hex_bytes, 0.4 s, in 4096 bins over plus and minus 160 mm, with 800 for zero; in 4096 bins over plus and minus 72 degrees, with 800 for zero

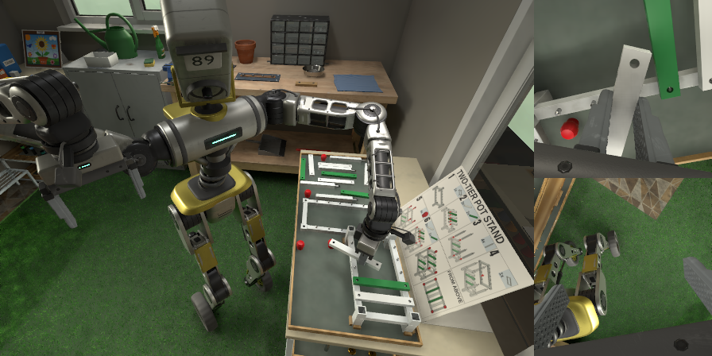R -298 371 354, 0 100 0, -80 0 -60, 110. L 282 722 470, -1 100 0, -57 0 -82, 21. Base. Camera 844, -1 66 76, 100 1 0

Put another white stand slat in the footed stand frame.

800800800800800800000B456B990C8017FF564FFF800800800
